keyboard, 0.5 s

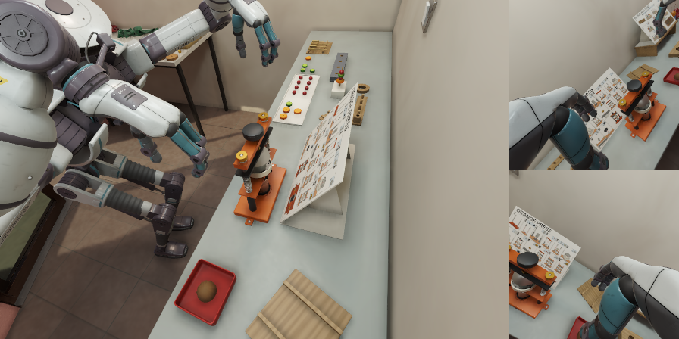R -188 319 325, 1 100 0, 94 -1 -35, 80, tips 21 8 153, 34 108 154, 9 108 154. L -35 316 746, 1 100 -1, -74 1 67, 80, tips 21 -7 153, 34 -108 155, 9 -108 155. Base. Camera 697, -8 74 66, 99 11 0

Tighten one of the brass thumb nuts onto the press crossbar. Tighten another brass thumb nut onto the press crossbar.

R> a11 r3 s12 q2 L> a2 r3 w16 q3 x1
